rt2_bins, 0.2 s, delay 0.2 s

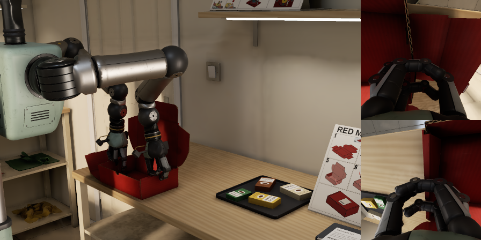R 472 -165 58, 1 -26 -97, -3 97 -26, 19, tips 0 2 132, 23 -24 97, 0 39 146, -23 -23 97. L 470 134 47, 0 16 -99, 1 99 16, 32, tips 0 -1 135, 23 20 92, 0 -51 146, -23 24 92. Base. Camera -553 -1476 685, 63 74 -24, 75 -66 -3

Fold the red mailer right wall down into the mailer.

0 129 128 133 136 129 128 255 128 129 127 128 130 128 128 124 128 128 129 129 129 128 128 128 128 128 191 128 128 128 128 128 128 128 128 128 128 128 128 128 128 128
